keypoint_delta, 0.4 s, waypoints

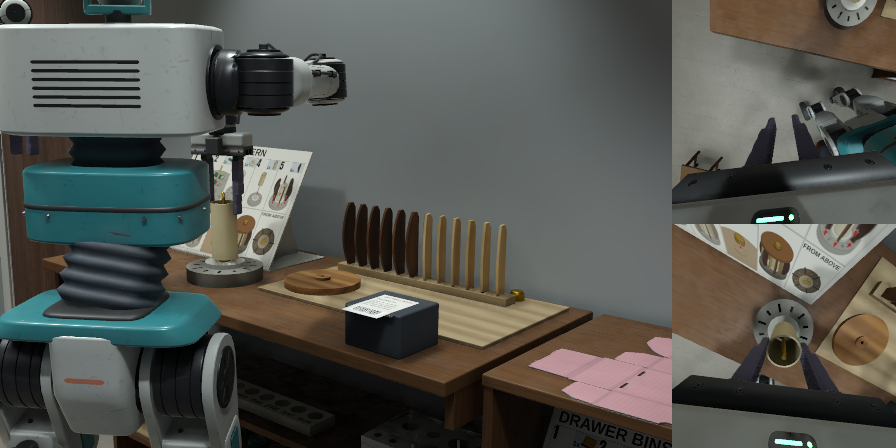R -247 323 1830, 1 100 -1, 93 -1 -36, 56. L -613 174 1658, 0 100 0, 92 0 -39, 30. Base. Camera 482, 0 19 98, 100 0 0

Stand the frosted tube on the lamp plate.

R501508500507500497489500503 L500500499499500500499500500 B500500500
